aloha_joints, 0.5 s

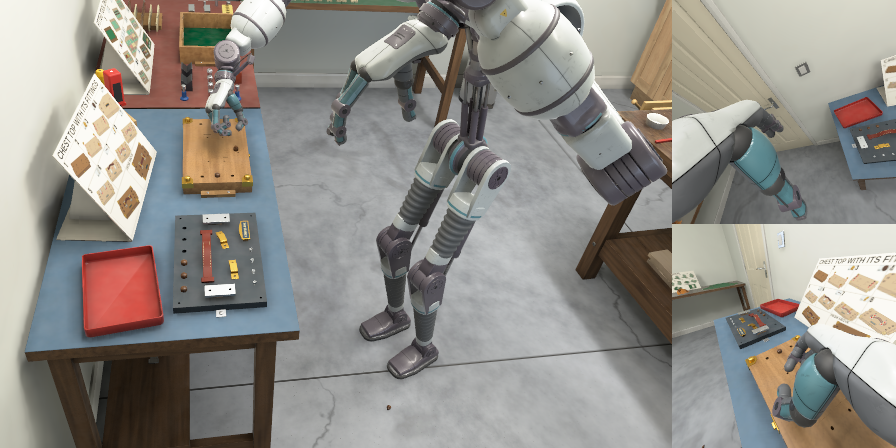R joints 67 78 -90 97 144 -31 -38, 547 -374 903, -20 57 -80, 93 37 3, 12, tips 24 35 133, 26 82 135, 8 54 93. L joints 90 65 -42 103 73 -98 29, 646 427 1415, 0 0 -100, -100 0 0, 119, tips 21 14 152, 30 -130 154, 6 -130 154. Torso joints 556. Base. Camera 1181 1108 1906, -45 -63 -64, -86 51 10
[1.569, 1.128, -0.727, 1.802, 1.278, -1.713, 0.512, 1.00, 0.021, 0.014, 0.152, 0.030, -0.130, 0.154, 0.006, -0.130, 0.154, 1.178, 1.357, -1.576, 1.695, 2.513, -0.543, -0.656, 0.10, 0.024, 0.035, 0.133, 0.026, 0.082, 0.135, 0.008, 0.054, 0.093, 0.556, 0.000, 0.000, 0.000]

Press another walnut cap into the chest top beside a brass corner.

[1.568, 1.129, -0.727, 1.803, 1.279, -1.713, 0.511, 1.00, 0.021, 0.014, 0.152, 0.030, -0.130, 0.154, 0.006, -0.130, 0.154, 0.968, 1.288, -1.407, 1.565, 2.691, -0.641, -0.786, 0.10, 0.024, 0.035, 0.133, 0.026, 0.082, 0.135, 0.008, 0.054, 0.093, 0.556, 0.000, 0.000, 0.000]
